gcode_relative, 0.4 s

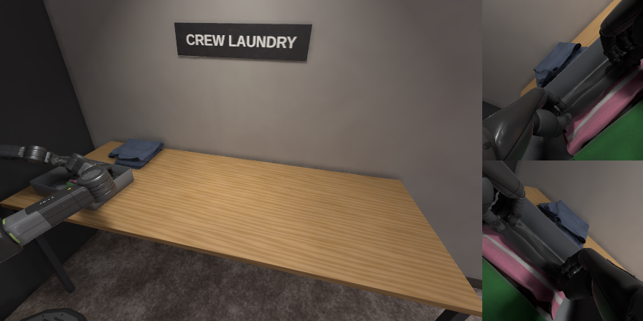R 629 -49 51, 13 2 -99, 98 16 13, 0, tips 18 46 121, 20 62 126, 4 59 125, -13 52 122, -27 54 109. L 628 131 50, 13 -2 -99, -98 15 -13, 0, tips 26 -48 120, 25 -61 127, 4 -47 122, -12 -50 121, -28 -52 109. Base. Camera -78 -1000 733, 83 24 -50, 29 -96 2

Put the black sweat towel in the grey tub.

T1 G91 G1 X-12.0 Y-0.3 Z-9.2 A-0.2 B-0.5 C0.0 S0.5
T2 G91 G1 X-11.7 Y0.1 Z-8.0 A-0.2 B-0.4 C0.0 S0.0
